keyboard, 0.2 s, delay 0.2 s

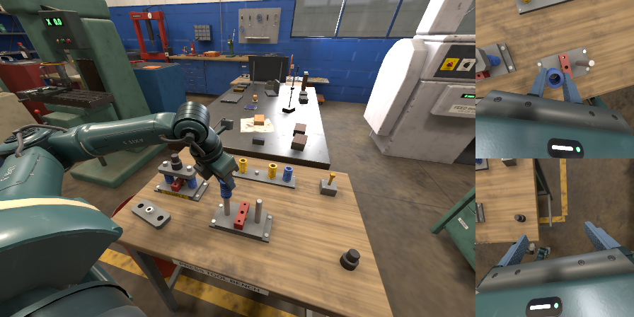R 437 246 106, 6 90 43, 99 0 -14, 110. L -32 332 362, 25 93 26, 71 0 -70, 31. Base. Camera 489, 0 57 82, 100 0 0

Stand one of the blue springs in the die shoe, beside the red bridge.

L> f21 x9
